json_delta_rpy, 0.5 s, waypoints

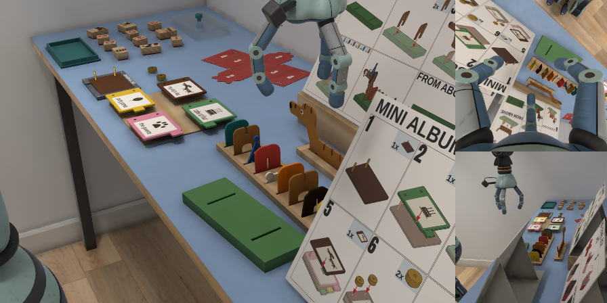R 401 -149 1100, 0 -1 -100, 6 100 -1, 91, tips 0 -58 147, 44 25 147, -44 25 147. Base. Camera -113 -779 1429, 46 75 -46, 84 -55 -5

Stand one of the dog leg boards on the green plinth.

{"arm": {"position": {"x": 75.2, "y": 101.0, "z": 5.6}, "rotation": {"roll": 0.5, "pitch": -0.2, "yaw": -2.3}, "grip": 0.37, "thumb": {"thumb_x": 0.0, "thumb_y": 18.4, "thumb_z": 0.0}, "index": {"index_x": -19.5, "index_y": -11.0, "index_z": 0.1}, "middle": {"middle_x": 19.5, "middle_y": -11.0, "middle_z": 0.1}}, "base": {"forward": -0.7, "left": -0.2, "turn_left": 0.0}}
